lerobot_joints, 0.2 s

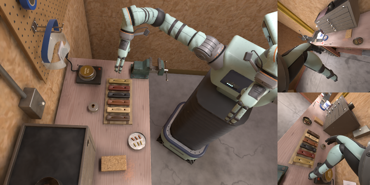R joints -17 88 57 99 135 -108 26, 366 -521 203, -6 -2 -100, 97 25 -6, 81, tips 13 -21 98, 18 97 100, 3 97 101. L joints 153 39 -89 87 -103 105 -134, 402 -56 374, 0 0 -100, -100 0 0, 81, tips 13 10 103, 18 -89 104, 3 -89 105. Torso joints 227. Camera 828 -218 915, -46 -19 -87, -56 82 11
{"right_j1.pos": -17.5, "right_j2.pos": 87.8, "right_j3.pos": 57.0, "right_j4.pos": 99.3, "right_j5.pos": 134.6, "right_j6.pos": -107.6, "right_j7.pos": 26.2, "right_grip.pos": 100, "right_thumb_x.pos": 12.6, "right_thumb_y.pos": -20.8, "right_thumb_z.pos": 97.5, "right_index_x.pos": 17.7, "right_index_y.pos": 96.8, "right_index_z.pos": 99.7, "right_middle_x.pos": 3.3, "right_middle_y.pos": 97.3, "right_middle_z.pos": 100.8, "left_j1.pos": 153.5, "left_j2.pos": 39.3, "left_j3.pos": -89.1, "left_j4.pos": 87.2, "left_j5.pos": -102.9, "left_j6.pos": 105.1, "left_j7.pos": -134.3, "left_grip.pos": 100, "left_thumb_x.pos": 12.7, "left_thumb_y.pos": 10.3, "left_thumb_z.pos": 103.3, "left_index_x.pos": 17.8, "left_index_y.pos": -89.0, "left_index_z.pos": 104.3, "left_middle_x.pos": 3.4, "left_middle_y.pos": -89.5, "left_middle_z.pos": 105.3, "t1.pos": 227.2}

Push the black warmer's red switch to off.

{"right_j1.pos": -12.9, "right_j2.pos": 88.3, "right_j3.pos": 47.0, "right_j4.pos": 89.3, "right_j5.pos": 134.7, "right_j6.pos": -105.1, "right_j7.pos": 10.1, "right_grip.pos": 100, "right_thumb_x.pos": 13.1, "right_thumb_y.pos": -8.4, "right_thumb_z.pos": 101.8, "right_index_x.pos": 17.7, "right_index_y.pos": 90.9, "right_index_z.pos": 101.4, "right_middle_x.pos": 3.8, "right_middle_y.pos": 93.7, "right_middle_z.pos": 101.4, "left_j1.pos": 153.5, "left_j2.pos": 39.3, "left_j3.pos": -89.1, "left_j4.pos": 87.2, "left_j5.pos": -102.9, "left_j6.pos": 105.1, "left_j7.pos": -134.3, "left_grip.pos": 100, "left_thumb_x.pos": 12.7, "left_thumb_y.pos": 10.3, "left_thumb_z.pos": 103.3, "left_index_x.pos": 17.8, "left_index_y.pos": -89.0, "left_index_z.pos": 104.3, "left_middle_x.pos": 3.4, "left_middle_y.pos": -89.5, "left_middle_z.pos": 105.3, "t1.pos": 227.2}
